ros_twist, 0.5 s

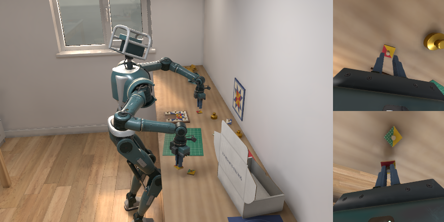R 135 -594 75, -7 -3 -100, 36 -93 1, 10. L 560 70 56, 0 0 -100, 0 -100 0, 24. Base. Camera -320 -1814 1026, 28 86 -44, 95 -32 -3

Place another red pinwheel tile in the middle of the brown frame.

right_twist: {linear: {x: 0.097, y: 0.215, z: -0.010}, angular: {x: -0.02, y: 0.04, z: -0.09}}
right_gripper: {position: 0.000}
left_twist: {linear: {x: 0.000, y: 0.000, z: 0.000}, angular: {x: 0.00, y: 0.00, z: 0.00}}
left_gripper: {position: 0.024}
cmd_vel: {linear: {x: 0.000, y: 0.000}, angular: {z: 0.000}}
